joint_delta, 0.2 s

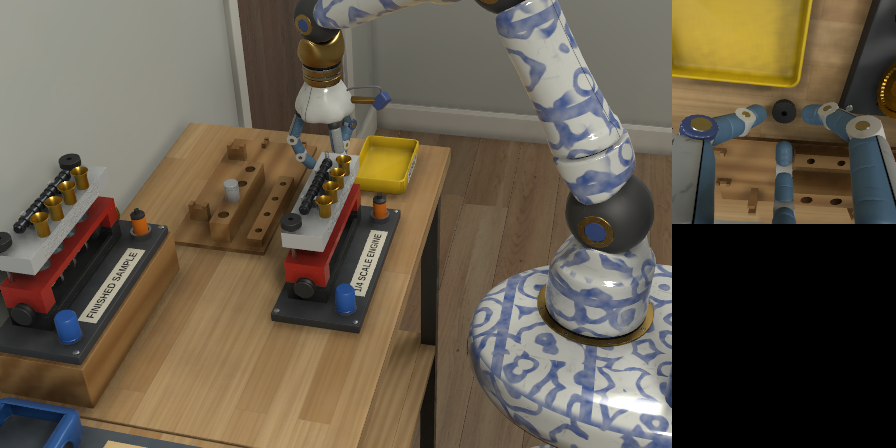R joints 17 23 -5 96 2 61 -88, 494 -168 46, 0 -1 -100, 41 91 -1, 40, tips 0 -28 146, 24 14 146, -24 14 146. Torso joints 428. Base. Camera 105 1057 872, 24 -77 -60, -96 -26 -5

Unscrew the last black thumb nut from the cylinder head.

R469477467468510557679495t500502500i498499500m502499500
